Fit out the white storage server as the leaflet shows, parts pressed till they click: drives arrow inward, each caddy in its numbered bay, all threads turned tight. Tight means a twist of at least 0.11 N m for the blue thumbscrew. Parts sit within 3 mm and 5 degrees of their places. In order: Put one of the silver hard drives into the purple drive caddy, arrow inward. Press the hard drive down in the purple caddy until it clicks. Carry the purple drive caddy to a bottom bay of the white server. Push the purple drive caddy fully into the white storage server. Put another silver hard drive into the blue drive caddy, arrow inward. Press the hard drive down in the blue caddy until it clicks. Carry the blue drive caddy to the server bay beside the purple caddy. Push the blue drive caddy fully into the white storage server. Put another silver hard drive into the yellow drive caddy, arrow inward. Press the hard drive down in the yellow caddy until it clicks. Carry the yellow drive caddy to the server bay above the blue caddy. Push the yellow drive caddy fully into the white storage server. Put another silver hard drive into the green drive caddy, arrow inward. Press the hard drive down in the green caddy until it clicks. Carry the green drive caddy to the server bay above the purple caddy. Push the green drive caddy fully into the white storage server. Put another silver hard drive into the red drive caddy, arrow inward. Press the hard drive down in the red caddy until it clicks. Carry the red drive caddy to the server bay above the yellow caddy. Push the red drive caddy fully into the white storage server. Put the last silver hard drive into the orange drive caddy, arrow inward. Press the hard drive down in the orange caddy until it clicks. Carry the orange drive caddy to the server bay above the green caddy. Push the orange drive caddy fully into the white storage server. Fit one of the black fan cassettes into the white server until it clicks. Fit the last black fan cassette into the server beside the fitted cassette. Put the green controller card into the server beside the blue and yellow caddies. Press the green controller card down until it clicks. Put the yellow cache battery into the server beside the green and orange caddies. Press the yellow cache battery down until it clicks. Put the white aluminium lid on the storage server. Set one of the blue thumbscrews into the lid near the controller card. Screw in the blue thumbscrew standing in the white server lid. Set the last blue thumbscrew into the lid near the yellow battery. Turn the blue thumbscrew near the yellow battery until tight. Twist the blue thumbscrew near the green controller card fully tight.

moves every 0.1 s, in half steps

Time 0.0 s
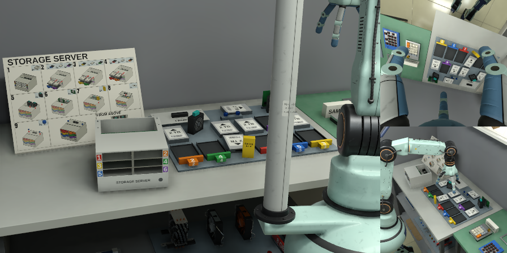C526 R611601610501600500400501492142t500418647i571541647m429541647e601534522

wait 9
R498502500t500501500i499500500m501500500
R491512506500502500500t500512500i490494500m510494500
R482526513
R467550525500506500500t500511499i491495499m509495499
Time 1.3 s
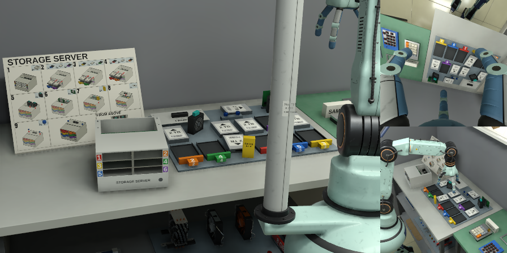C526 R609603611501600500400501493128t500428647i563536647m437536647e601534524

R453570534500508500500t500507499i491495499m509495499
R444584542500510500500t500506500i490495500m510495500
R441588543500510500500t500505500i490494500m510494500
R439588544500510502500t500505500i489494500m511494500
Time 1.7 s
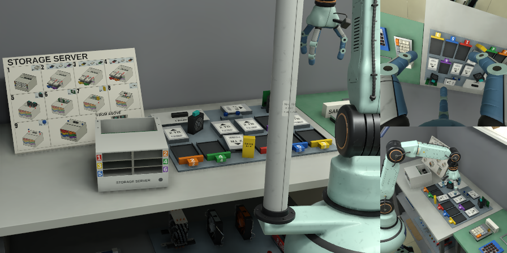C526 R597621619501600499400501500107t500436647i552530647m448530647e599537535

R441586543500510502500t500507500i496497500m504497500
R441586543502510501500t500508500i496497500m504497500
R441586543502510501500t500509500i498498500m502498500
R439588544500510502500t500501501i493496500m507496500
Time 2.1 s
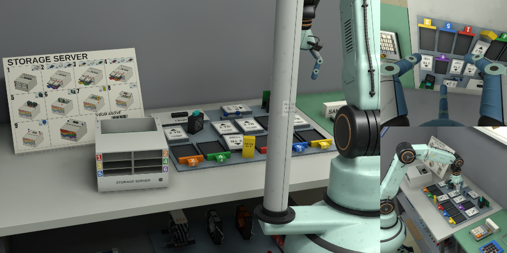C526 R585638628501600500400501506093t500444647i546526647m454526647e595544549

R439590544500510500500t500515499i474485495m526485495
R441588543502510500500t500502500i500501500m500501500
R441588543502510501500t500500499i504503500m496503500
R441588543502510501500t500496500i513508502m487508502
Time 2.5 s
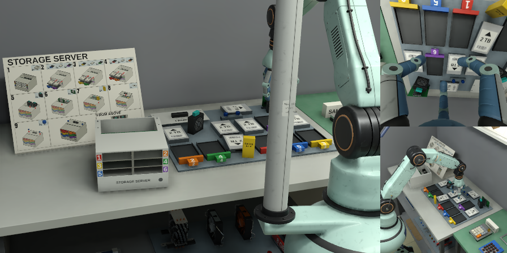C526 R570660638501600499401501515075t500450647i538522646m462522646e588556563

R441586545502510501500
R443584543500508502500
R447576538500508502500
R463558527
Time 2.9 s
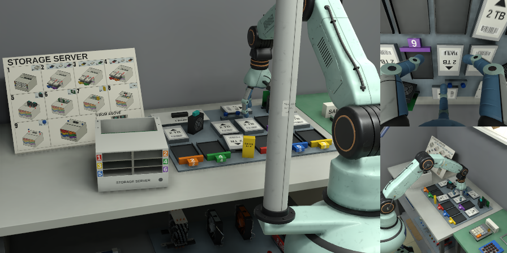C526 R558678647500600499402500521085t500449646i544526647m456525647e580571576

R480536517502504500500
R492516508
hold
hold
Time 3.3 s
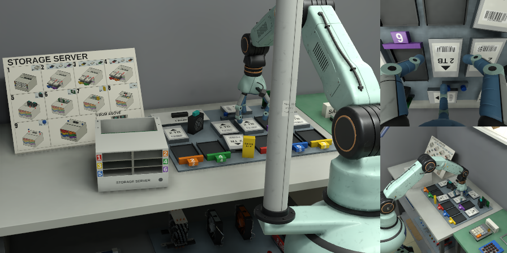C526 R555683649501600500403501523085t500449646i544526647m456526647e578575578

hold
R500500500
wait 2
R498508499500498500500
R495516497
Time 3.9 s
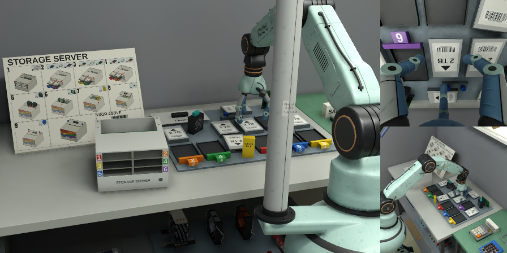C526 R555684649500600500403500522085t500449646i544526647m456526647e578576578

R493522498500498502500
R494526499
R498524500
R500520500
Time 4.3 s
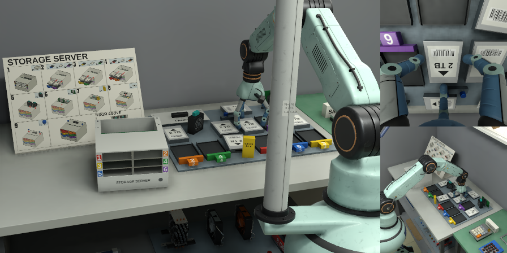C526 R554689649500600500402500522085t500449646i544526647m456526647e577578580

hold
Rt500499500
hold
hold
Rt500505500i496498500m504498500
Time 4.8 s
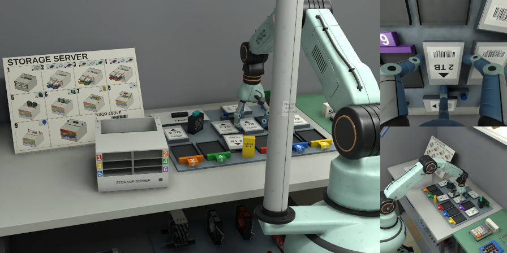C526 R554690649499600500402499522085t500449646i543525647m456526647e577579580

hold
Rt500505500i496498500m504498500
Rm503498499
Rt500509499i489493498m511493498
Rt500515498i481488496m519489496
Rt500516497i479487495m521488495
R500500500t500516497
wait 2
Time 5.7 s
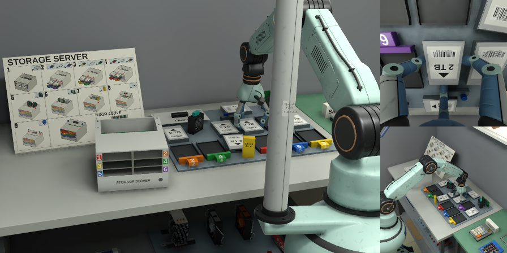C526 R554690649500600500402500522077t500454646i540523647m460523646e577579580

R500488500m519489496
R502474501
R515464511
R532464521
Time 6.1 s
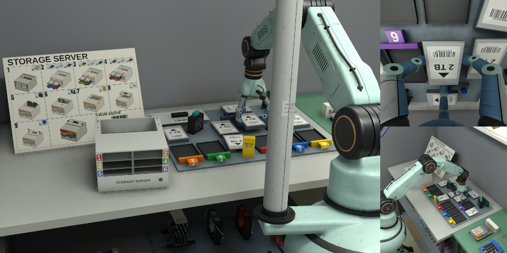C526 R556685651500600500402500522077t500454647i540523647m460523646e578577579

R554476536
R569492545500502500500
R559504539
R537508524
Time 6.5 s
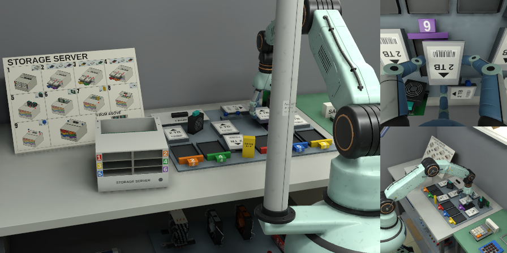C526 R568684659499600500403499522077t500454647i540523647m460523646e584580582

R517506512
hold
hold
hold
hold
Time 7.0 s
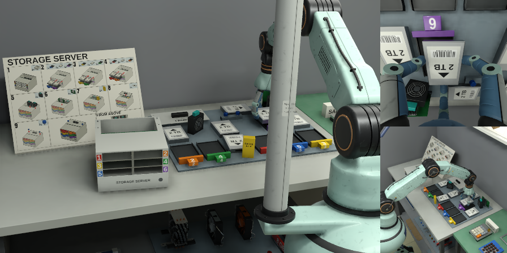C526 R570684660500600500403500522077t500454647i540523647m460523646e586581583

R517502502500498500500
R532506505498496500500
R524514504
R507520502
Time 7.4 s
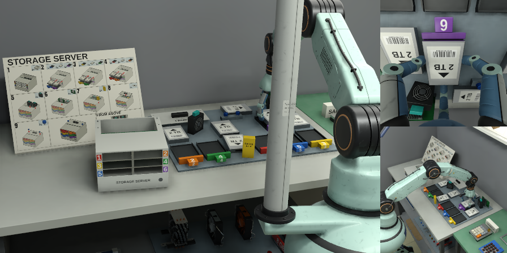C526 R574687660499600499402499521077t500454647i540523647m460523646e588582584

R500518500
R500514500
hold
hold
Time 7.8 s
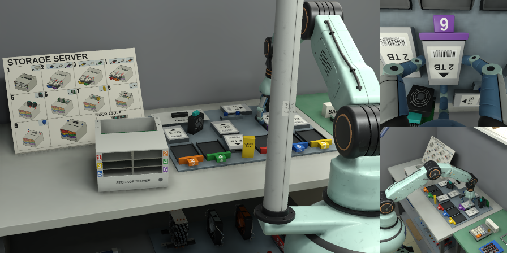C526 R574689660499600499402499521077t500454647i540523647m460523646e587584585

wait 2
R500500500t500508499i490493499m510494499
Rt500499500i500500501m500500501
Rt500498500i502501500m498501500
Rt500496500i503502500m497502500
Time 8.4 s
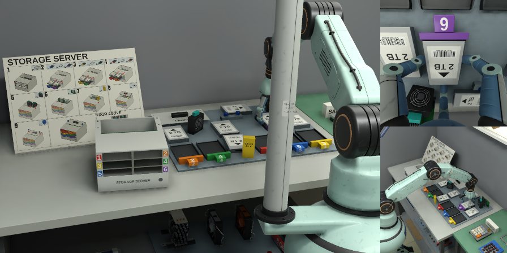C526 R574689660499600499402499521079t500453647i542524647m459524647e587584585

Rt500496500m497502499
Ri502501500
hold
Rt500498500
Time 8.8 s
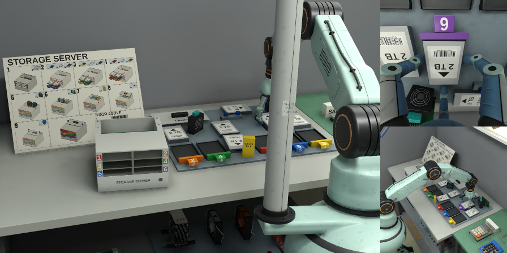C526 R574689660499600499402499521086t500449647i544526647m456526646e587584585

R500496500t500498500
R500490500
R500484500
R500482500t500501500
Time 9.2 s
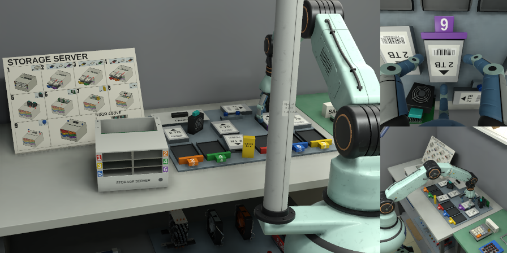C526 R574687660499600499402500521087t500448647i544526647m456526646e588583585

R500486500t500501500
hold
hold
hold
R497500497500484500500t500511500i491495499m509494500
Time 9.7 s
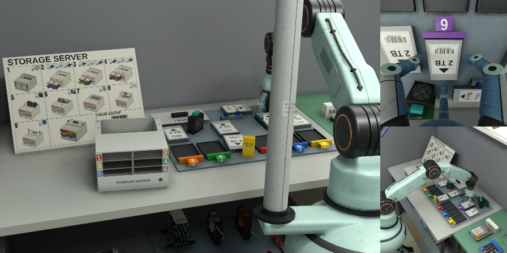C526 R574685660499600499402500521087t500448647i544526647m456526646e588582584

R496498493502468500500t500511499i486492498m514491499
R493498489502448500500t500503500i497498500m503498501
R493498487500436500500t500504500i496497500m504498500
R493498489500442500500t500520495i479487493m521488493
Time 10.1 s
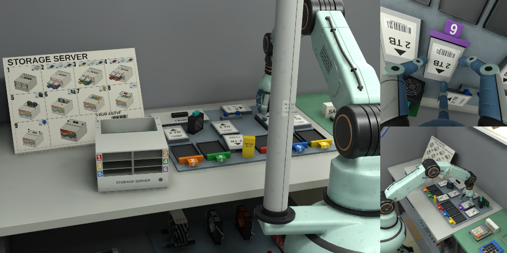C526 R573685658500600500401500485069t500456646i536521647m464521647e587580583

R494498491500458500500t500503500i499499500m501499500
R497500495500478500500m496502501
hold
R502508500
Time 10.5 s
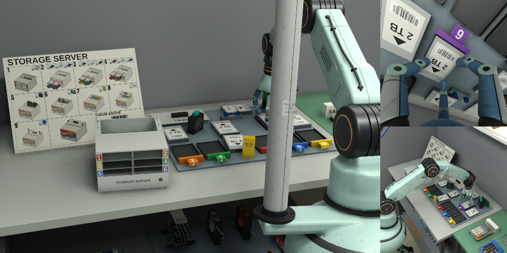C526 R572685657500600500406500466062t500460646i533519646m467519646e587579582

R500516500
R500520500
R500522500
R500530500
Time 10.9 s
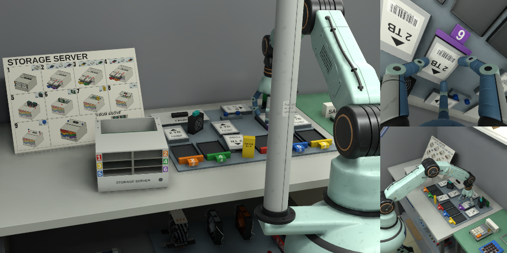C526 R572686657500600500406500466065t500460646i535520646m465520646e586580583

R500536500t500499501i500501501
R500536502m499500501
R500532502
R500522500i500501502
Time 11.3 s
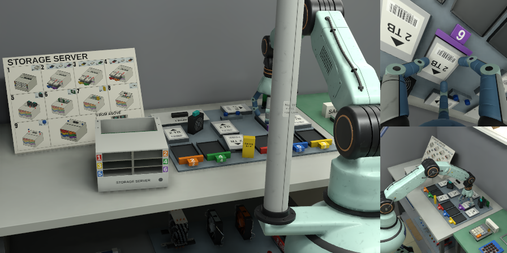C526 R572687657500600500406500466065t500460646i536520645m465521646e586581583

R500514500t500498501m498500502
R500512500t500498501
hold
Rt500498501
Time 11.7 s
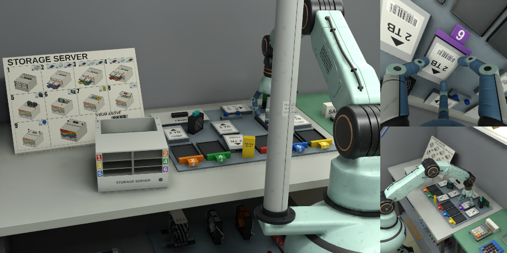C526 R572687657500600500406500466064t500460647i535520647m465520647e586580583

Ri501502501
R500510500t500492501i506505501m492504501
R500502500t500485500i512509500m486507500
R502490500500498500500t500483500i514510500m484509500
R506482490500486500500t500492499i512508499m486508499
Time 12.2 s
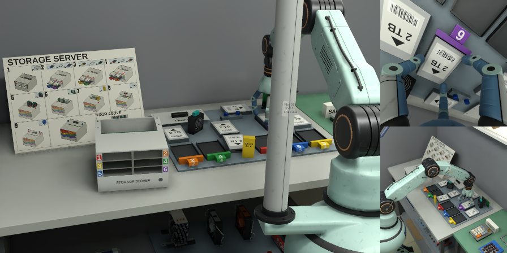C526 R572686657500600500406500465088t500447647i544527647m455525647e587579582

R511478479500470500500t500501499i502500499m497502499
R519488469500452500500t500504500i498497500m503498500
R524500461500440500500i496497500m505497500
R519504469500450500500m504498500
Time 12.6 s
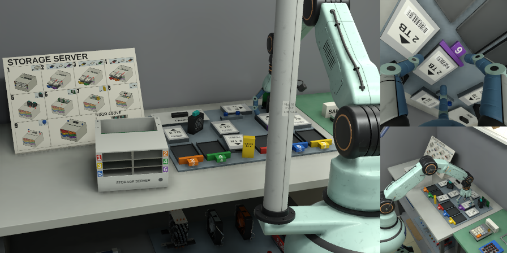C526 R575683652500600500419500441091t500448647i547527647m452527647e589572579

R511504479500468500500
R506504490500484500500
hold
hold
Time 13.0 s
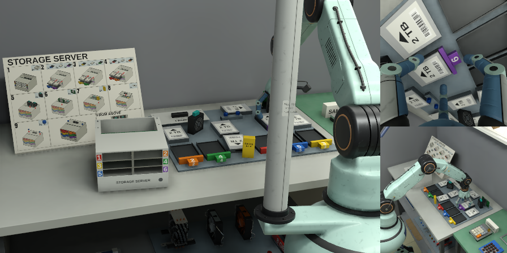C526 R578684648500600500433500425088t500448647i545526647m455526646e589570577

hold
hold
R500512498
R500522498500502500500
R500526500
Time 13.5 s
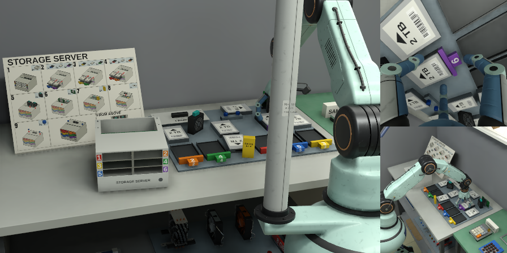C526 R578686648500600500433500426088t500448647i545526647m455526646e589571578

R500524500
R502516500
hold
R500500500
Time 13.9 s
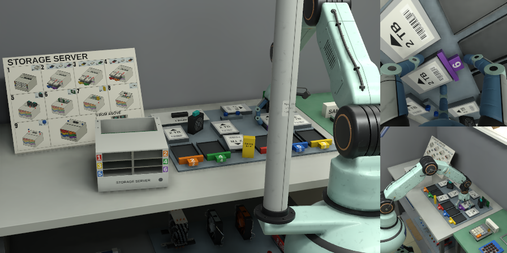C526 R578689648500600500433500426088t500448647i545526647m455526646e589573579

hold
Rt500504500i496497500m505498500
hold
Rt500504500i496497500m505498500
Rt500499500i496497500m500499500
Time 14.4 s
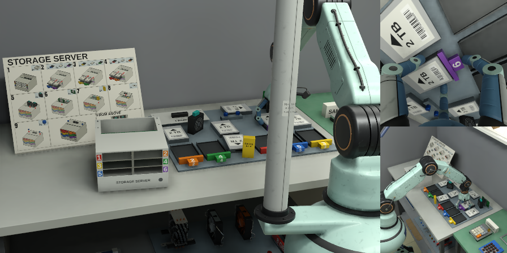C526 R578689648500600500433500426081t500450647i541523647m458524646e589573579

Ri499500500
Rt500506499i493496499m508495499
Rt500508499i492496499m509495499
Rt500509499i492495499m509495499
Rt500509499i490494499m510494499
Rt500509499i489494498m511493498
Rt500510499i488493498m512492498
R500498500t500511499i487492498m513492498
R500488500t500512498i486492497m515491497
R500474498t500512498i485491497m516490497
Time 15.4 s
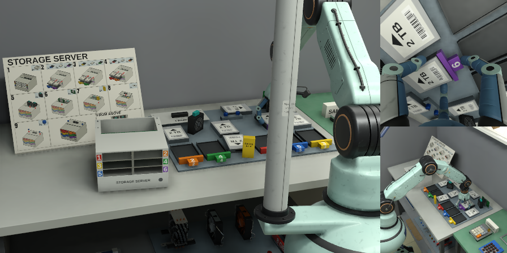C526 R578688648500600500433500426076t500453646i539522646m460524646e589573579

R493464487500498500500t500513498i484491497m517489497
R485458471500494500500t500514498i483491496m518489496
R468460444500488500500t500515498i482490496m519488496
R456464420500484500500t500516497i481490495m520487495
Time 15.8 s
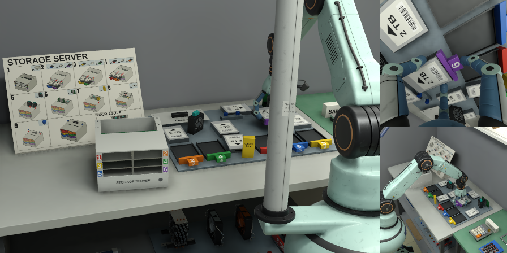C526 R573680639500600500437500422075t500453647i538522646m461523647e588565573

R448464404500480500500
R444462396500478500500
R444462398500480500500
R451466407498482500500
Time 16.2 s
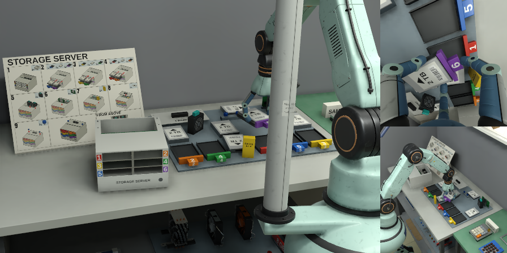C526 R561672617500600501450501413075t500453646i538522646m460523646e584551558

R463476433498486500500
R475482457498490500500
R489490480
R497498495500498500500
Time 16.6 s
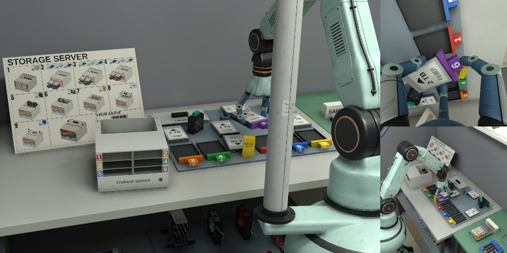C526 R556669609500600500455500410075t500453646i538522646m460523646e584547550

hold
R500498500500500502500
R500498500
hold
B500500501
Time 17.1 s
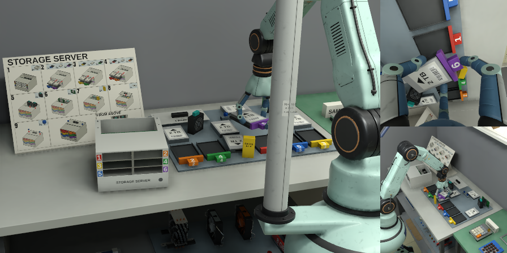C526 R556669609500600500456500410075t500453646i538522646m460523646e584547550

B500499508
B500498520
Ri483489496m520486495 B500497535
B500496548
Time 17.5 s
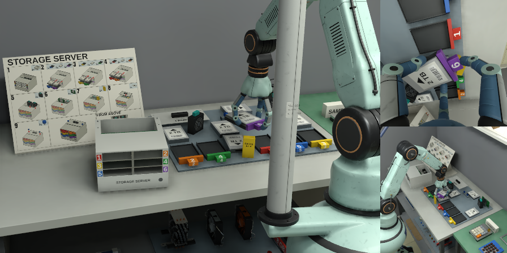C526 R552669607500600500459500409075t500453646i538522646m460523647e582547549

B500495558
B501494566
B501493570
B500493574
